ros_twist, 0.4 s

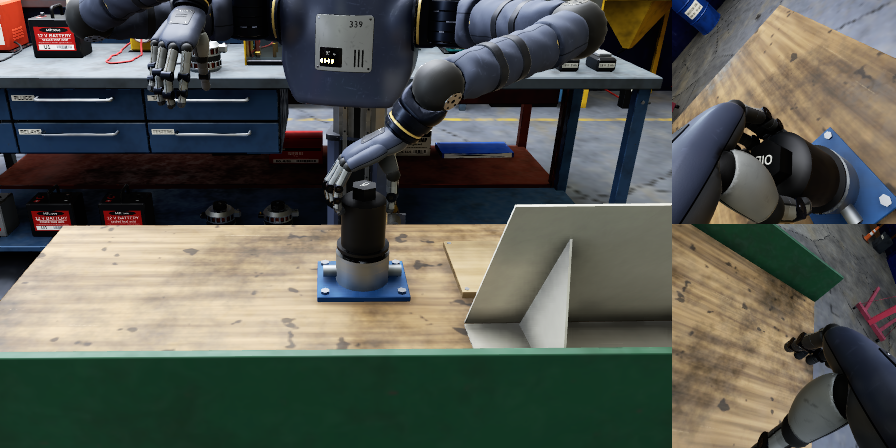R 472 -189 290, 0 0 -100, 100 0 0, 96, tips 15 -12 123, 21 106 124, 4 106 125, -13 107 122, -28 104 102. L 544 122 145, 0 2 -100, -5 100 2, 64, tips 15 -9 125, 21 -87 125, 4 -87 125, -12 -81 122, -28 -84 109. Camera 1455 265 551, -88 -18 -43, -21 98 1

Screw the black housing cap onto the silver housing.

right_twist: {linear: {x: 0.000, y: 0.000, z: 0.000}, angular: {x: 0.00, y: 0.00, z: 0.00}}
right_gripper: {position: 0.096}
right_thumb: {thumb_x: 0.000, thumb_y: 0.000, thumb_z: 0.000}
right_index: {index_x: 0.000, index_y: 0.000, index_z: 0.000}
right_middle: {middle_x: 0.000, middle_y: 0.000, middle_z: 0.000}
right_ring: {ring_x: 0.000, ring_y: 0.000, ring_z: 0.000}
right_little: {little_x: 0.000, little_y: 0.000, little_z: 0.000}
left_twist: {linear: {x: 0.003, y: 0.003, z: -0.001}, angular: {x: -0.02, y: 0.00, z: -2.03}}
left_gripper: {position: 0.049}
left_thumb: {thumb_x: 0.000, thumb_y: 0.000, thumb_z: 0.000}
left_index: {index_x: 0.000, index_y: 0.000, index_z: 0.000}
left_middle: {middle_x: 0.000, middle_y: 0.000, middle_z: 0.000}
left_ring: {ring_x: 0.000, ring_y: 0.000, ring_z: 0.000}
left_little: {little_x: 0.000, little_y: 0.000, little_z: 0.000}
